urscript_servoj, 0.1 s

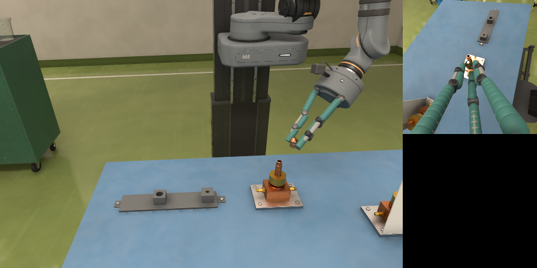R joints -67 50 48 123 -108 53 -57, 519 49 154, 36 -63 -69, -58 -73 37, 22. Torso joints 887. Base. Camera 1146 -201 554, -86 1 -50, 4 100 -3
servoj([-1.1779, 0.8790, 0.8323, 2.1525, -1.8780, 0.9207, -0.9912])
rq_move(211)
set_torso([0.887])
set_base([0.000, 0.000, 0.0000])

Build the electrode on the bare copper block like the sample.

servoj([-1.1630, 0.8880, 0.8409, 2.1463, -1.9024, 0.9161, -0.9863])
rq_move(229)
